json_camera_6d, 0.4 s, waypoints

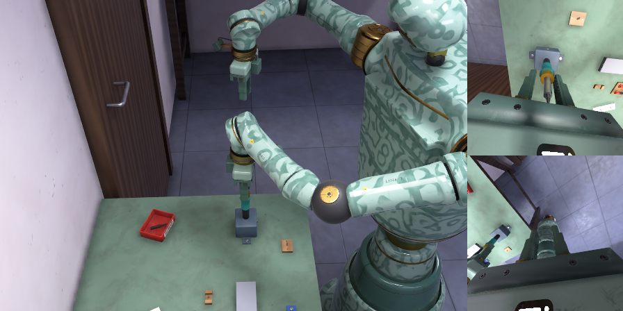R 33 -182 1482, 3 74 67, 33 -64 69, 26. L 31 94 1367, 3 74 67, -12 67 -73, 34. Base. Camera 1932, -4 -75 -67
{"right": {"position": [0.033, -0.182, 1.482], "rotation": [-0.944, -0.198, 0.264, 0.329, -0.643, 0.691], "gripper": 0.026}, "left": {"position": [0.031, 0.094, 1.367], "rotation": [0.992, 0.055, -0.112, -0.120, 0.668, -0.734], "gripper": 0.034}, "base": [0.000, 0.000, 0.000]}

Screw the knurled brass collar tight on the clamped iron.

{"right": {"position": [0.033, -0.182, 1.482], "rotation": [-0.944, -0.198, 0.264, 0.329, -0.643, 0.692], "gripper": 0.026}, "left": {"position": [0.031, 0.095, 1.366], "rotation": [0.741, -0.467, 0.483, 0.671, 0.478, -0.567], "gripper": 0.034}, "base": [0.000, 0.000, 0.000]}
